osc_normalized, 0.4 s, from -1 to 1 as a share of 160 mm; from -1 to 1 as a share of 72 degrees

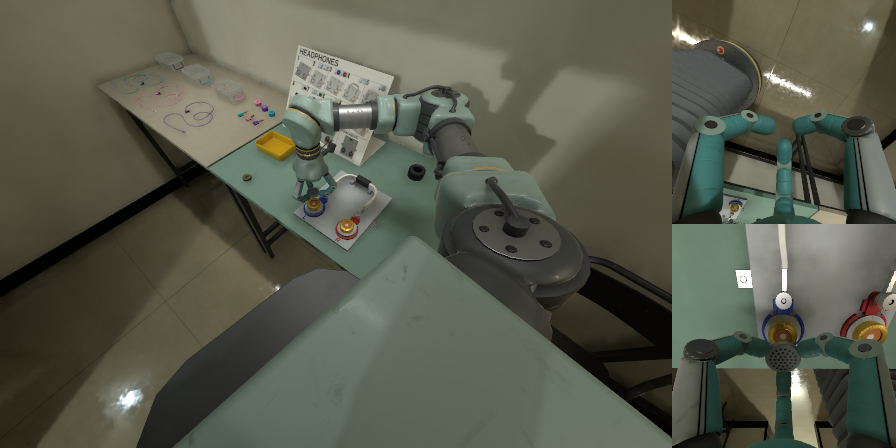R 465 -296 79, 0 0 -100, -94 33 0, 33, tips 0 -25 131, 21 12 131, -21 12 131. L 314 370 200, 0 0 -100, 42 91 0, 22, tips 0 19 133, 17 -10 132, -17 -9 133. Base. Head -41 55. Camera 79 -47 583, 42 -37 -82, -66 -75 0

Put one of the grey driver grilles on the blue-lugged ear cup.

[0.006, 0.011, -0.126, -0.005, -0.004, 0.000, 0.74, 0.000, 0.000, 0.000, 0.000, 0.000, 0.000, 0.000, 0.000, 0.000, 0.000, 0.000, 0.000, 0.000, 0.000, 0.000, 0.69, 0.000, 0.000, 0.000, 0.000, 0.000, 0.000, 0.000, 0.000, 0.000, 0.000, 0.000, 0.000, 0.000, 0.000]
